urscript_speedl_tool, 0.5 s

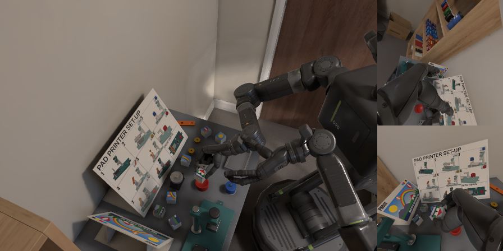R 21 939 550, -45 64 -62, -81 -1 59, 17, tips 15 24 124, 15 67 125, 7 45 62, -10 42 56, -22 42 51. L 115 704 462, -83 23 51, 43 -32 84, 96, tips 15 12 123, 21 -106 124, 4 -106 125, -13 -107 122, -28 -104 102. Base. Camera 1903, -2 77 63, 100 3 0

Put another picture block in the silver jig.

speedl(in_tool([-0.054, -0.026, -0.088, 0.55, 0.00, -0.46]), a=5) # right
rq_move(251) # right
set_thumb([0.000, 0.000, 0.000]) # right
set_index([0.000, 0.000, 0.000]) # right
set_middle([0.000, 0.000, 0.000]) # right
set_ring([0.000, 0.000, 0.000]) # right
set_little([0.000, 0.000, 0.000]) # right
speedl(in_tool([0.000, 0.001, 0.001, 0.00, 0.00, 0.00]), a=5) # left
rq_move(0) # left
set_thumb([0.000, 0.000, 0.000]) # left
set_index([0.000, 0.000, 0.000]) # left
set_middle([0.000, 0.000, 0.000]) # left
set_ring([0.000, 0.000, 0.000]) # left
set_little([0.000, 0.000, 0.000]) # left
set_base([0.000, 0.000, 0.000])
